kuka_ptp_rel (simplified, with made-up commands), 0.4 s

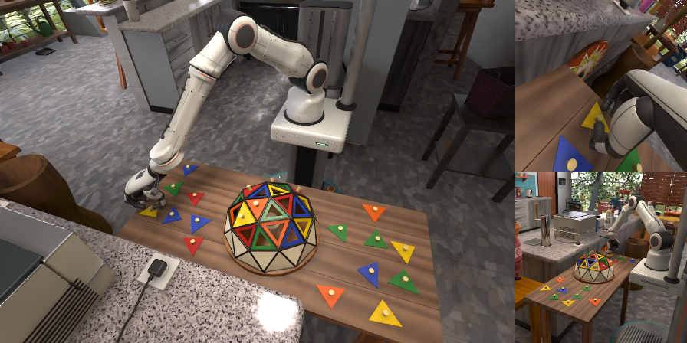R joints 34 49 92 -78 27 96, 607 -447 17, 1 0 -100, 28 -96 0, 12, tips 24 43 154, 25 91 156, 9 62 105, -14 57 94, -30 55 84. Torso joints 541. Base. Camera 1008 186 789, -65 -29 -70, -36 93 -4

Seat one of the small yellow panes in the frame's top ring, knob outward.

PTP_REL {A1 -0.03, A2 0.69, A3 -0.08, A4 -1.96, A5 -0.30, A6 2.30}
GRIP(3.6)
SET_thumb({thumb_x 0.0, thumb_y 2.0, thumb_z 0.0})
SET_index({index_x 0.1, index_y -5.9, index_z 0.2})
